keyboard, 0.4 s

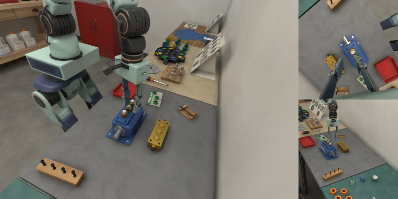R -30 374 410, 1 100 0, -77 1 64, 40. Base. Camera 541, 7 64 76, 99 -10 0

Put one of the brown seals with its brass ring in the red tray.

> a25 f28 w4 e4 x2
